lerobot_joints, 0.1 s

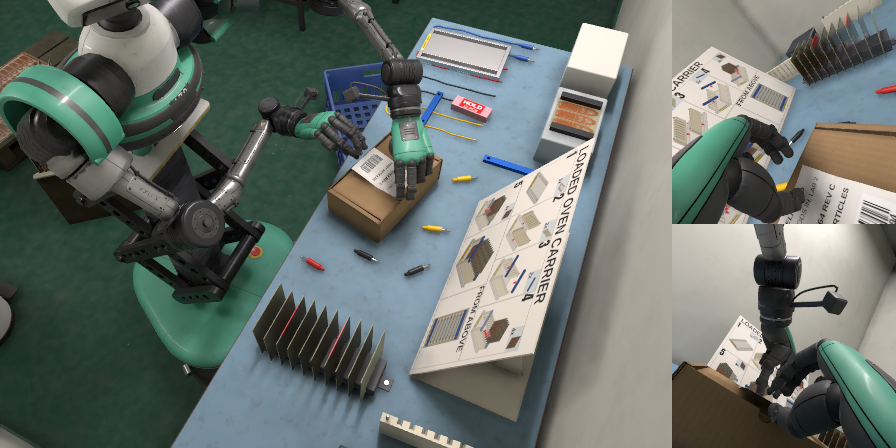R joints 48 -2 -89 94 -63 -105 82, 452 112 93, 88 -20 -43, 42 -10 90, 14, tips 15 33 124, 24 61 125, 7 62 125, -10 40 66, -22 39 59. L joints 81 46 -76 93 95 -43 -20, 574 58 92, 13 -22 -97, -49 83 -25, 36, tips 16 -22 125, 24 -73 126, 7 -73 125, -10 -41 66, -21 -40 60. Torso joints 236. Base. Camera 759 -618 961, -25 51 -82, 91 41 -3
{"right_j1.pos": 47.5, "right_j2.pos": -1.7, "right_j3.pos": -89.4, "right_j4.pos": 93.6, "right_j5.pos": -62.9, "right_j6.pos": -104.5, "right_j7.pos": 82.4, "right_grip.pos": 14, "right_thumb_x.pos": 15.0, "right_thumb_y.pos": 32.6, "right_thumb_z.pos": 124.4, "right_index_x.pos": 24.3, "right_index_y.pos": 61.4, "right_index_z.pos": 125.3, "right_middle_x.pos": 6.6, "right_middle_y.pos": 61.6, "right_middle_z.pos": 125.3, "right_ring_x.pos": -9.8, "right_ring_y.pos": 40.5, "right_ring_z.pos": 66.1, "right_little_x.pos": -21.6, "right_little_y.pos": 39.2, "right_little_z.pos": 59.5, "left_j1.pos": 80.7, "left_j2.pos": 45.6, "left_j3.pos": -76.0, "left_j4.pos": 93.1, "left_j5.pos": 94.5, "left_j6.pos": -42.7, "left_j7.pos": -20.4, "left_grip.pos": 38, "left_thumb_x.pos": 16.4, "left_thumb_y.pos": -21.5, "left_thumb_z.pos": 124.6, "left_index_x.pos": 24.1, "left_index_y.pos": -72.8, "left_index_z.pos": 125.8, "left_middle_x.pos": 6.6, "left_middle_y.pos": -72.9, "left_middle_z.pos": 124.9, "left_ring_x.pos": -9.7, "left_ring_y.pos": -40.6, "left_ring_z.pos": 66.1, "left_little_x.pos": -21.2, "left_little_y.pos": -39.6, "left_little_z.pos": 59.7, "t1.pos": 235.8, "forward.pos": 0.0, "left.pos": 0.0, "turn_left.pos": 0.0}

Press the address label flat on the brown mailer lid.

{"right_j1.pos": 44.1, "right_j2.pos": 4.5, "right_j3.pos": -89.2, "right_j4.pos": 102.0, "right_j5.pos": -62.7, "right_j6.pos": -97.6, "right_j7.pos": 82.3, "right_grip.pos": 15, "right_thumb_x.pos": 14.9, "right_thumb_y.pos": 31.9, "right_thumb_z.pos": 124.3, "right_index_x.pos": 24.2, "right_index_y.pos": 61.4, "right_index_z.pos": 125.3, "right_middle_x.pos": 6.6, "right_middle_y.pos": 61.7, "right_middle_z.pos": 125.3, "right_ring_x.pos": -9.8, "right_ring_y.pos": 40.5, "right_ring_z.pos": 66.3, "right_little_x.pos": -21.0, "right_little_y.pos": 39.3, "right_little_z.pos": 59.5, "left_j1.pos": 78.8, "left_j2.pos": 45.2, "left_j3.pos": -76.2, "left_j4.pos": 91.5, "left_j5.pos": 95.1, "left_j6.pos": -41.0, "left_j7.pos": -23.3, "left_grip.pos": 48, "left_thumb_x.pos": 3.4, "left_thumb_y.pos": -11.5, "left_thumb_z.pos": 123.6, "left_index_x.pos": 24.1, "left_index_y.pos": -72.9, "left_index_z.pos": 125.8, "left_middle_x.pos": 6.2, "left_middle_y.pos": -72.1, "left_middle_z.pos": 125.1, "left_ring_x.pos": -9.8, "left_ring_y.pos": -40.6, "left_ring_z.pos": 66.2, "left_little_x.pos": -20.9, "left_little_y.pos": -39.6, "left_little_z.pos": 59.8, "t1.pos": 235.4, "forward.pos": -0.3, "left.pos": 0.0, "turn_left.pos": 0.0}
